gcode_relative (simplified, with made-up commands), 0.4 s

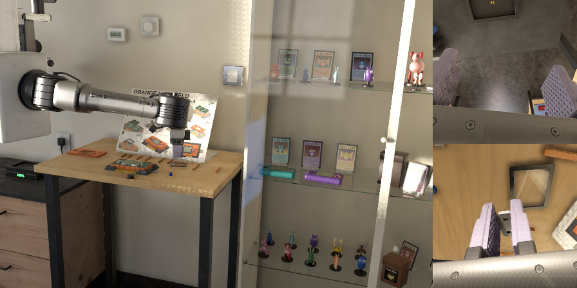R 499 -353 60, 1 -1 -100, 80 60 0, 16. L 412 443 262, 0 0 -100, 0 -100 0, 94. Base. Camera -774 -1432 527, 79 56 -25, 58 -81 3

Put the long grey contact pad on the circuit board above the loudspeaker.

T1 G91 G1 X-90.7 Y57.6 Z-0.9 A0.3 B-0.1 C20.0 S12.7
